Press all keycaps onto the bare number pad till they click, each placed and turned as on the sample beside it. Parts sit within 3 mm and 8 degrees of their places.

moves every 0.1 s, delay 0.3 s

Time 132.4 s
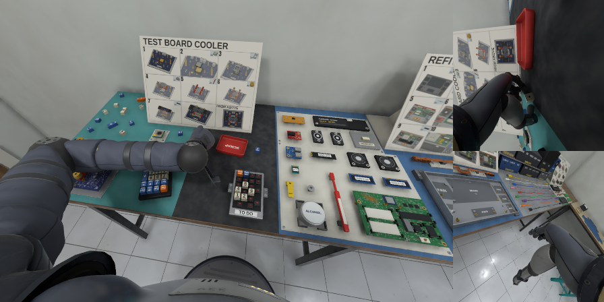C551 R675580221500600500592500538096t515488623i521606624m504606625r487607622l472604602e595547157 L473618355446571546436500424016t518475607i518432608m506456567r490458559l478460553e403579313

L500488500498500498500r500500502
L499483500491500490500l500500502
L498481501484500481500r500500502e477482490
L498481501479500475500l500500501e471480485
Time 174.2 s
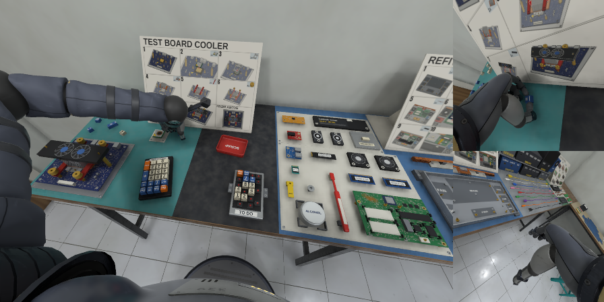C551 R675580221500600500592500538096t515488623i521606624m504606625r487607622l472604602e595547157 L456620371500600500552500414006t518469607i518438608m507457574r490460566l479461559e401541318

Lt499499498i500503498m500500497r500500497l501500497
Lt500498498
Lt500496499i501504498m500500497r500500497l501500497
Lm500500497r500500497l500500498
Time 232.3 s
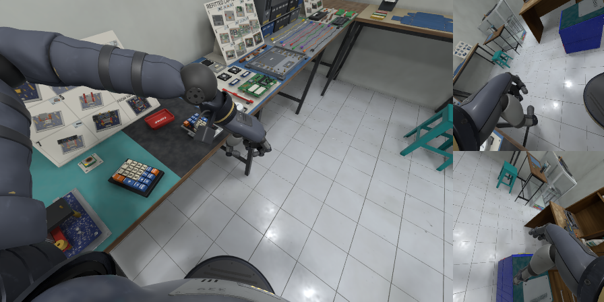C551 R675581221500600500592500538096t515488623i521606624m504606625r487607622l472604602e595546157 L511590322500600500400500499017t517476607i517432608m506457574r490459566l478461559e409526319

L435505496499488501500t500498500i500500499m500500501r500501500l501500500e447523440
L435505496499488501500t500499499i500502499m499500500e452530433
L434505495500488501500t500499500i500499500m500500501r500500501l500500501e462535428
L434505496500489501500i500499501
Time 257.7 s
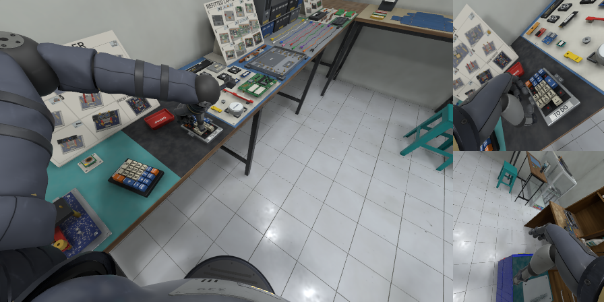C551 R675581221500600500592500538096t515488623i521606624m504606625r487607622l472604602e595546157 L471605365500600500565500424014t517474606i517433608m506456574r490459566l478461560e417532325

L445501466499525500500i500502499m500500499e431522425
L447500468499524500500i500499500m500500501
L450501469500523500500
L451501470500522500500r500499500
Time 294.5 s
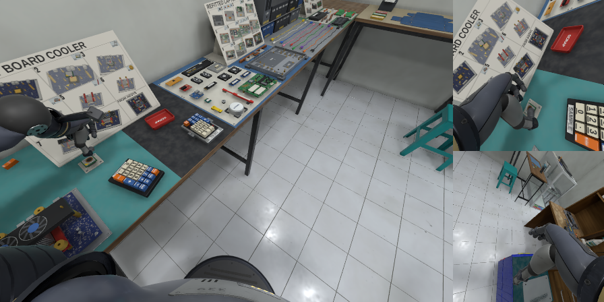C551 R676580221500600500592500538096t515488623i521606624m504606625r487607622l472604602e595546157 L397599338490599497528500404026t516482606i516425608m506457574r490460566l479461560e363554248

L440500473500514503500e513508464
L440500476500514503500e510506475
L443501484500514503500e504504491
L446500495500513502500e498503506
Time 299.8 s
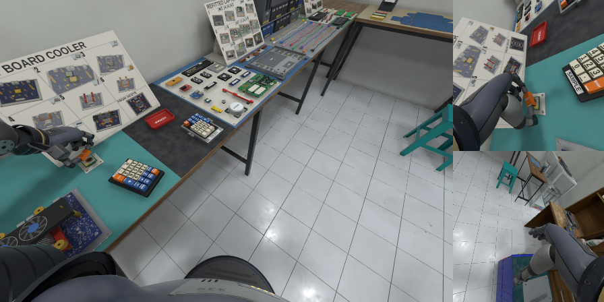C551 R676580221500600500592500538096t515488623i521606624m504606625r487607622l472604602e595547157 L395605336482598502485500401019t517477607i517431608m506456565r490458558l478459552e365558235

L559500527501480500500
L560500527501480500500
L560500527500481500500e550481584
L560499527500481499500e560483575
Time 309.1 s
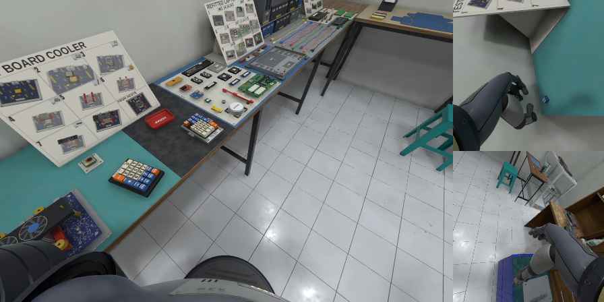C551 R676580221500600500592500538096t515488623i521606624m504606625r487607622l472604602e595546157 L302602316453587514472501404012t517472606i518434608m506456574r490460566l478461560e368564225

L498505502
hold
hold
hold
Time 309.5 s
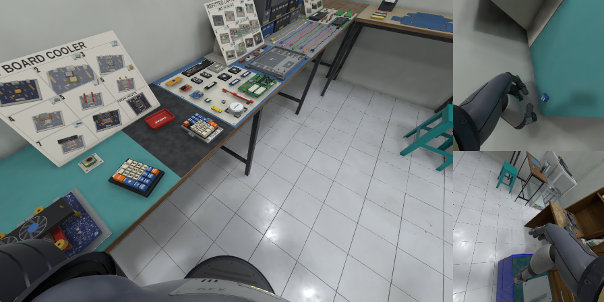C551 R676580221500600500592500538096t515488623i521606624m504606625r487607622l472604602e595546157 L298608319452586514472500404012t517472606i518434608m506456574r490460566l478461560e366565233

hold
L501509500
L502518500
L502522500
L502521500
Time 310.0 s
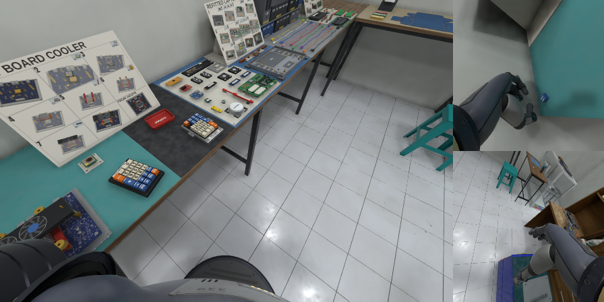C551 R676580221500600500592500538096t515488623i521606624m504606625r487607622l472604602e595546157 L298609319452586514472500404012t517472606i518434608m506456574r490460566l478461560e366565233

L501515500
L500508500t500496500i500504500
L500504500t500495500i500505500
Li500505500
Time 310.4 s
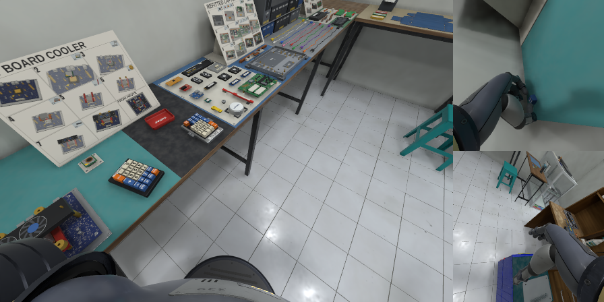C551 R676580221500600500592500538096t515488623i521606624m504606625r487607622l472604602e595546157 L299618318452586514472500404012t517472606i518434608m506456574r490460566l478461560e367568233

Li501505500
Lt500503500i500501500
Lt501500499i501502499m500500499r500500499l501500499
L500501500t501498498i500503498m500500497r500500497l501500497
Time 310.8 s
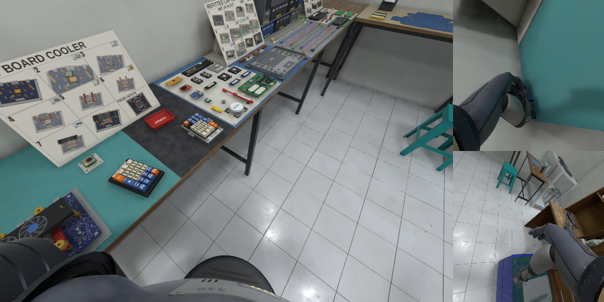C551 R676580221500600500592500538096t515488623i521606624m504606625r487607622l472604602e595546157 L299620319452586514472500404005t517468607i518438608m506456574r490460566l478461560e367568233

Lt501496498i501504498
Li500504499m500500497r500500497l501500497
L500499500m500500497r500500497l501500497
L500497500m500500497r500500497
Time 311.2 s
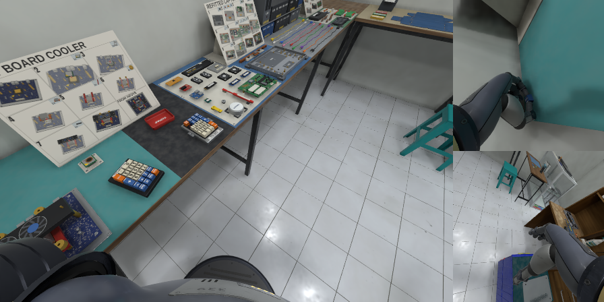C551 R676580221500600500592500538096t515488623i521606624m504606625r487607622l472604602e595546157 L299620318452586514472500404005t517468606i518440607m506456572r490460565l479461558e367568233

L500494500i501504498m500500497r500500497l500500498
L500489500
L500483500m500500497r500499498l500499498
L501478500
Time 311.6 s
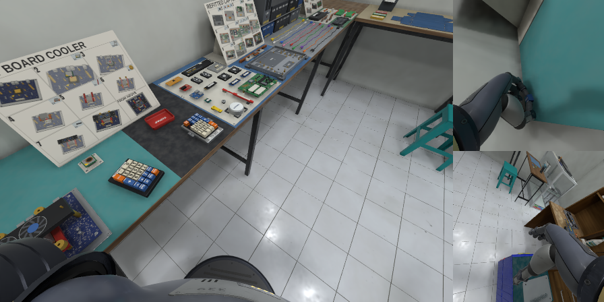C551 R676580221500600500592500538096t515488623i521606624m504606625r487607622l472604602e595546157 L299619318452586514472500404005t518468606i518440608m506456569r490460561l479461555e367568233

L502474499
L505470496m500499498r500499499l500499499
L512468491
L529475483e508499470
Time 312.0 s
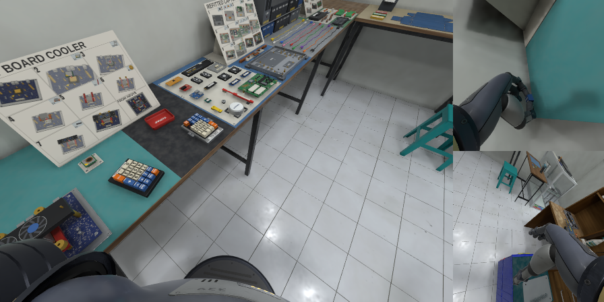C551 R676580221500600500592500538096t515488623i521606624m504606625r487607622l472604602e595546157 L299611318452586514472500404004t518468606i518440608m506456566r490459559l479460553e367566232

L545485479t500498499r499499499e515503458
L557493491e514500464
L563498508e509496478
L563501521e503495492
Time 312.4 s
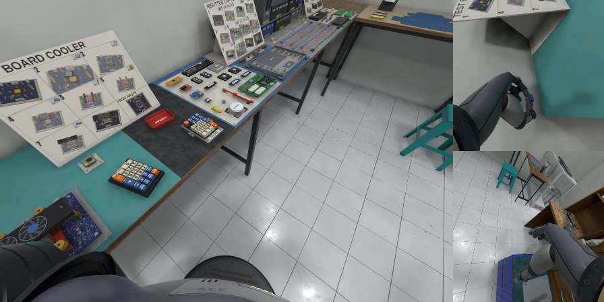C551 R676580221500600500592500538096t515488623i521606624m504606625r487607622l472604602e595546157 L308600313452586514472500404005t518468606i518440608m506455564r490459558l479459552e368563224

L560502526e498494503
L555501526500500499500e495495509
L552501523500498499500e494498512
L553500524500493499500e491500520
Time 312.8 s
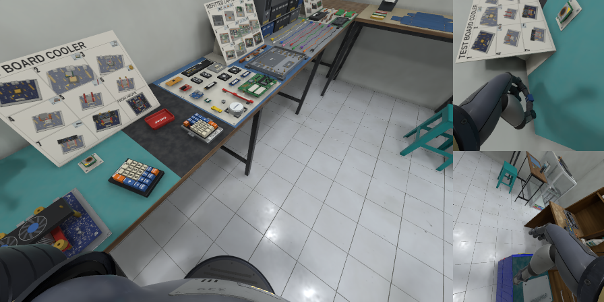C551 R675580221500600500592500538096t515488623i521606624m504606625r487607622l472604602e595546157 L334598317451586514472500404005t518468607i518440608m506455564r490458557l478459552e372562213

L557500527500487499500e487499535
L559500529500483499500e484495550
L560500529500482500500e483488562
L560500529500482500500
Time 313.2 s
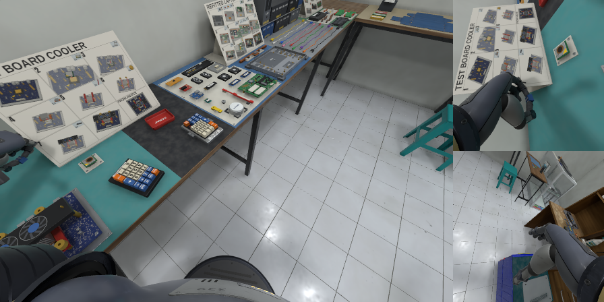C551 R676581221500600500592500538096t515488623i521606624m504606625r487607622l472604602e595546157 L358599327451586510479500402005t518468607i518440608m506455564r490458557l478459552e370561219

L561500529500482499500
L561499529500482499500
L561500529500482500500
L561500530500481500500e534474595
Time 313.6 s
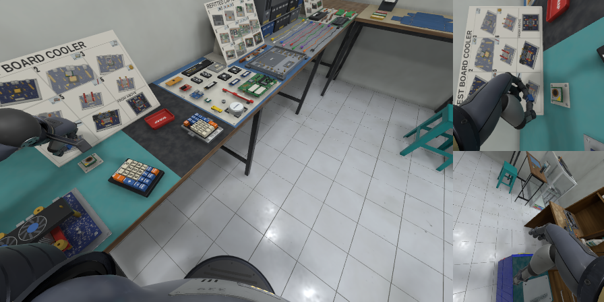C551 R676580221500600500592500538096t515488623i521606624m504606625r487607622l472604602e595546157 L387598341450587496508500400005t518468607i518440608m506455564r490458557l478459552e363553254

L562500530500482500500e547477589
L562499529500482500500e553483577
L562500528500482500500e560488567
L562501529500483500500e567484558
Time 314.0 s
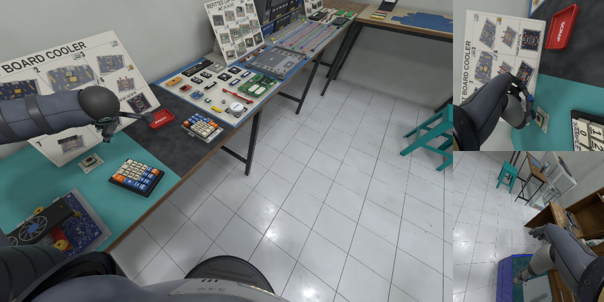C551 R676581221500600500592500538096t515488623i521606624m504606625r487607622l472604602e595547157 L410599351453587484532500405005t518468607i518440608m506455564r490458557l478459552e372545285

L561503529500483500500e573478548
L559508528501483500500e578477538
L556513526501484500500e576493530
L546517522501486500500e561511521
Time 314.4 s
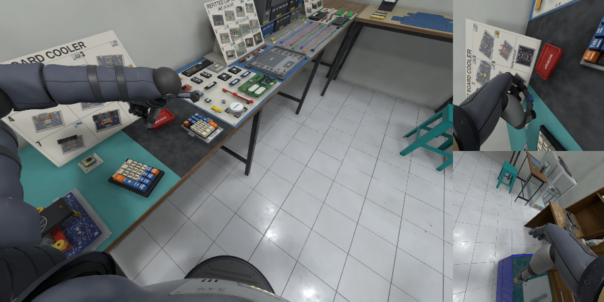C551 R676580221500600500592500538096t515488623i521606624m504606625r487607622l472604602e595547157 L436599363458586471556499417005t518468607i518440608m506455564r490458557l478459552e398538315

L536521517500488499500e549518514
L524517512500491499500e534517508
L516512508501494499500
L508506504
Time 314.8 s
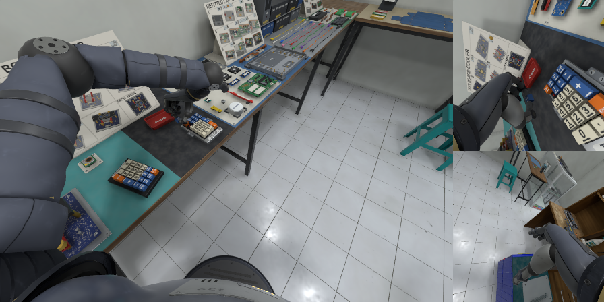C551 R675581221500600500592500538096t515488623i521606624m504606625r487607622l472604602e595546157 L458605372465586463573500432005t518468607i518440608m506455564r490458557l478459552e428535328

L503502502
Lt499497498
L499500500
hold
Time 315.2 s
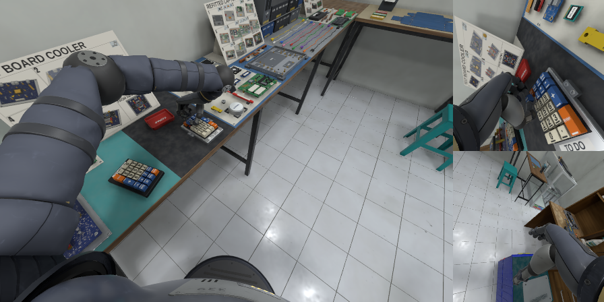C551 R675581221500600500592500538096t515488623i521606624m504606625r487607622l472604602e595546157 L465610375469587461578500438005t518468607i518440608m506455564r490458557l478459552e440541331

hold
hold
L500501500500501501500
L500503499
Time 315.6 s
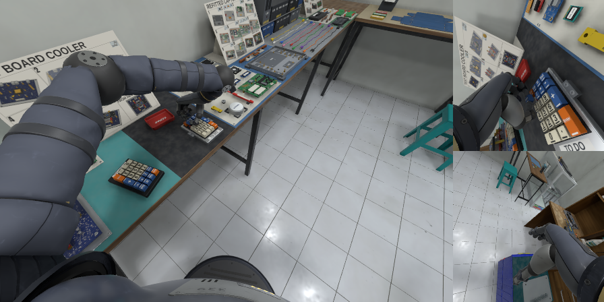C551 R676581221500600500592500538096t515488623i521606624m504606625r487607622l472604602e595547157 L465610375469587461578500438005t517467606i518440608m506455564r490458557l478459552e440541331

L500504499
L500505500
L500504500
L500502500t500498499i500503499
Lt500499500i500501500
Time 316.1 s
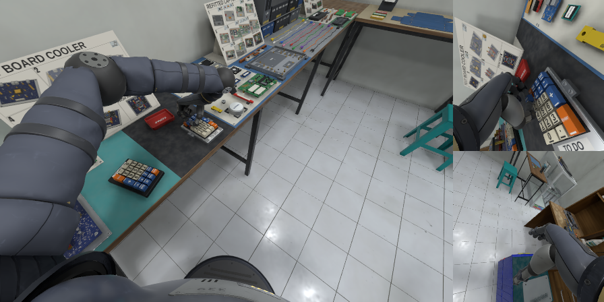C551 R675581221500600500592500538096t515488623i521606624m504606625r487607622l472604602e595547157 L465611375468587461578500437005t517467606i518440608m506455564r490458557l478459552e440542331

Lt500501500i500499500
L499497500t500502500i500498500
L500495499501500498500t500504500i500496500
L504493495508500488500t500505500i500495500
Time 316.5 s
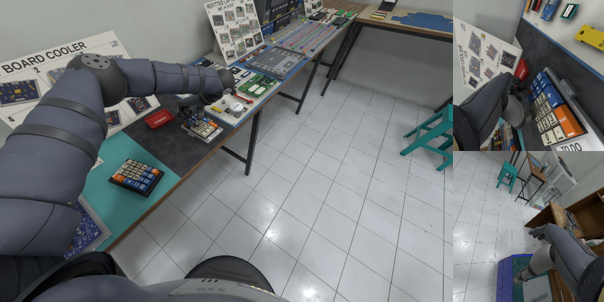C551 R675581221500600500592500538096t515488623i521606624m504606625r487607622l472604602e595547157 L465612375468587461578500437005t517468607i518440608m506455564r490458557l478459552e440542331

L508494490516499476500t499510501i498489500m500501505r500501504l500501503
L508496487520497470500m500501507
L508498487519496472500t500505499m500501507e448497484
L506499492512498482500t500501499m500500505r500500502l501502503
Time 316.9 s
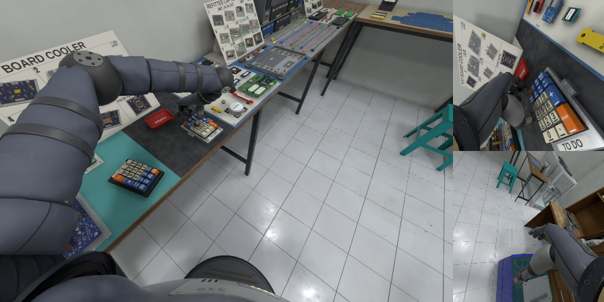C551 R675581221500600500592500538096t515488623i521606624m504606625r487607622l472604602e595546157 L466611374474590466577498437011t517472607i518436608m506455564r490458557l478459552e435540330

Lm500500503r500500502l501502503
Lm500500502r500500502
Lr500500502l500500502
Lm500500501r500500502
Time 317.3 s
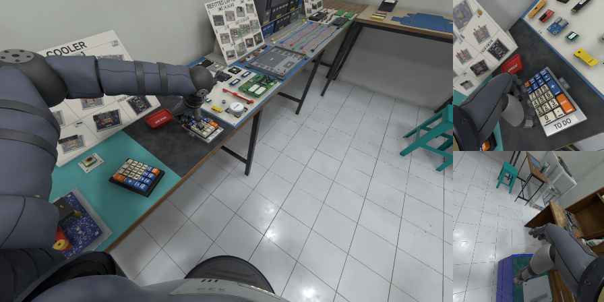C551 R676580221500600500592500538096t515488623i521606624m504606625r487607622l472604602e596546157 L471610371511599490577485437023t516479606i516427608m506457572r490459561l478461556e416539325

Lr500500502
Ll501499501
hold
L500501500
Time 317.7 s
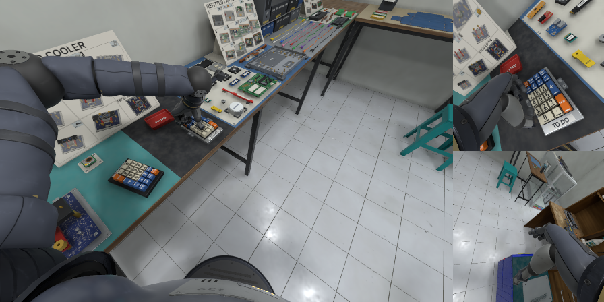C551 R676580221500600500592500538096t515488623i521606624m504606625r487607622l472604602e595546157 L471610371511599490576485437022t516479606i516427608m506457574r490459564l478462559e415539324

L500504500500499499500
L500508500
L501511499
L501513499
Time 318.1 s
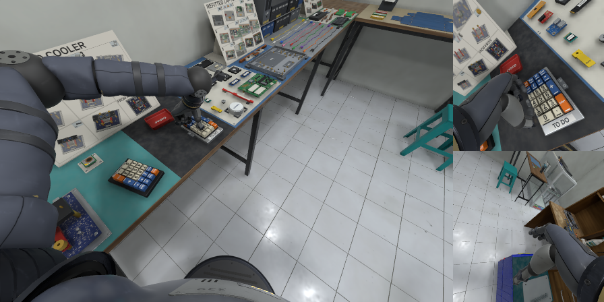C551 R675580221500600500592500538096t515488623i521606624m504606625r487607622l472604602e595546157 L471610371512599490576485437022t516479606i516427608m506457574r490459566l479461559e415539325

L502516498
L502518498
L502518498i499498504
hold
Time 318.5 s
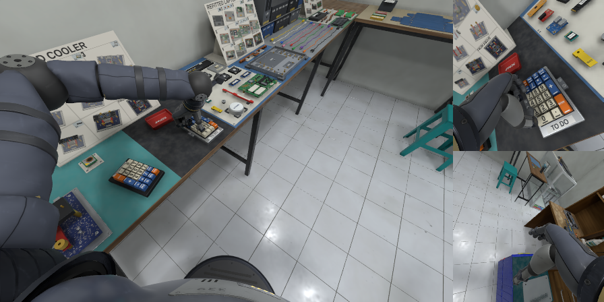C551 R676581221500600500592500538096t515488623i521606624m504606625r487607622l472604602e595547158 L471613372512599492577486438022t516479606i517428605m506457574r490459566l479461559e415540326

Li499497506
L504516498i498496507
L503514498i498496508
L502503499i498496508
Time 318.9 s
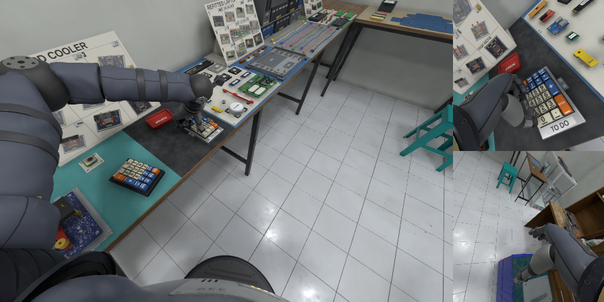C551 R676581221500600500592500538096t515488623i521606624m504606625r487607622l472604602e595547158 L471613372511599494578487438022t516479606i517429604m506457574r490459566l479461559e415541326

L499492500497502499500t500504500i498490507
L489488502503506505500t499511508i498479514e492488495
L478485503508511510500t499515515i499476515e487484492
L474482493507518508500t499518516i501487511
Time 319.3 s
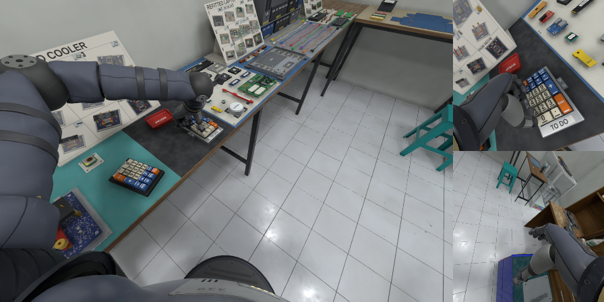C551 R675581221500600500592500538096t515488623i521606624m504606625r487607622l472604602e595547158 L471612371511599492577487438023t516479606i516427609m506457574r490459566l479461559e415541326

L474480483503524503500t502513509i501496503
L471477475500531500500t500506503i500502500
L468475471500537500500t500502501i500501500
L466473469500539500500t499501500e437503437
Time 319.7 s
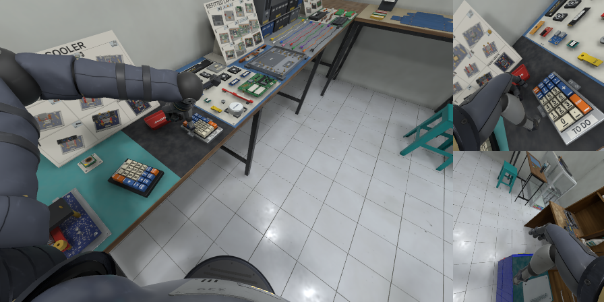C551 R675580221500600500592500538096t515488623i521606624m504606625r487607622l472604602e595546157 L462605370500600500563500423054t515498623i515403625m506457574r490459566l479461559e408535321

L466473469500539500500t499501500e444511431
L468474470500538500500
L468475471499537500500
L467475471499537500500
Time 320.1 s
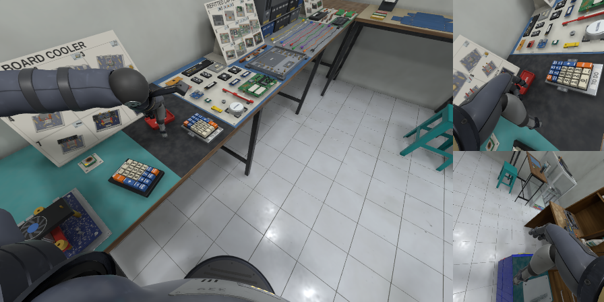C551 R676580221500600500592500538096t515488623i521606624m504606625r487607622l472604602e595546157 L449594358500600500515500401057t516502624i515404625m506457574r490459566l479461559e383534300

L467475472500537500500
L470477474500534500500
L474480477499530501500
L480485483499523501500
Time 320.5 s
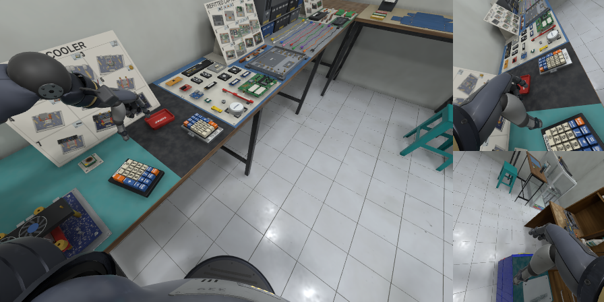C551 R676580221500600500592500538096t515488623i521606624m504606625r487607622l472604602e595546157 L435583345500600500460500408057t515502624i515404626m506457574r490459566l479461559e367545272

L486490488499516500500
L493495494499509500500
L497498498
hold
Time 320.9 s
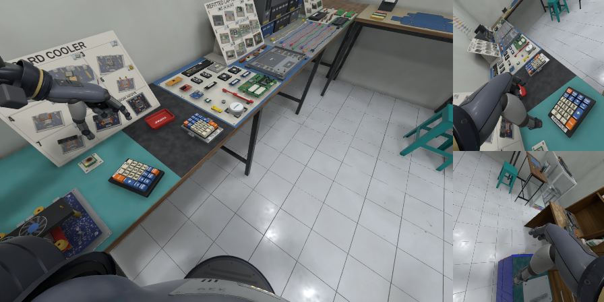C551 R676580221500600500592500538096t515488623i521606624m504606625r487607622l472604602e595546157 L425575336500600501428501431057t515502624i515404626m506457574r490459566l479461559e364553259

L500500500499500500500
hold
hold
hold
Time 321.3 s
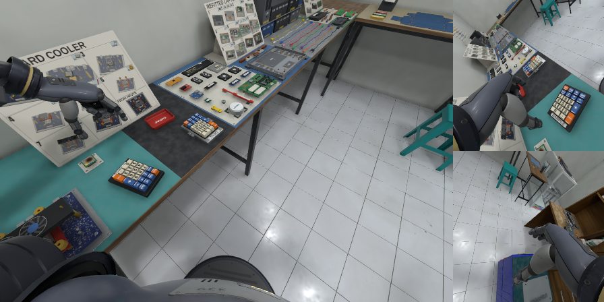C551 R676580221500600500592500538096t515488623i521606624m504606625r487607622l472604602e595546157 L423574335500600500424500435057t515502624i515404626m506457574r490459566l479461559e364553258

hold
hold
hold
hold
